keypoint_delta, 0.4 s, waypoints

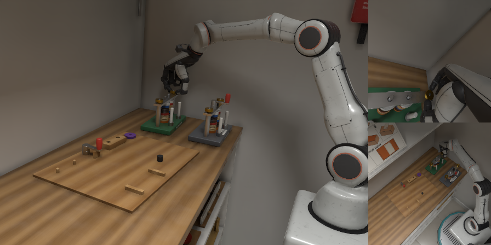R -14 303 1291, 2 100 1, -65 1 76, 18, tips 24 39 154, 24 94 157, 9 61 105, -14 56 92, -30 56 84. Base. Camera 1276, 3 31 95, 100 -9 0

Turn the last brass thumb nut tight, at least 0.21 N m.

R500499502501501515494500483t500505500i500496500m500500500r500501502l500500499 B500500500
